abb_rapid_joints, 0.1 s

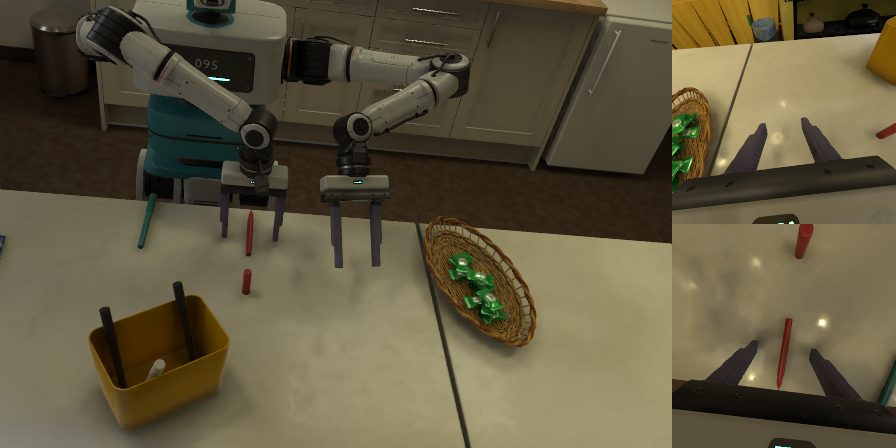R joints 119 -15 -119 79 -51 65 -103, 391 121 917, 0 0 -100, 0 -100 0, 96. L joints 123 70 -124 127 -126 64 -105, 531 329 987, 69 11 -71, 15 -99 0, 64. Torso joints 332. Camera 1456 103 1855, -76 14 -64, 6 99 15
T_ROB_R: MoveAbsJ [119.3,-14.6,-118.8,78.7,-51.1,64.6,-103.2], vmax, fine, tool0;
T_ROB_R: g_MoveTo 96.0;
T_ROB_L: MoveAbsJ [123.3,70.1,-124.4,127.0,-126.4,64.3,-104.5], vmax, fine, tool0;
T_ROB_L: g_MoveTo 63.6;
Set_torso [331.6];

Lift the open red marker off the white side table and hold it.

T_ROB_R: MoveAbsJ [118.2,-14.3,-118.3,78.7,-52.6,65.0,-102.5], vmax, fine, tool0;
T_ROB_R: g_MoveTo 56.7;
T_ROB_L: MoveAbsJ [123.4,70.1,-124.3,127.0,-126.2,64.4,-104.7], vmax, fine, tool0;
Set_torso [330.6];
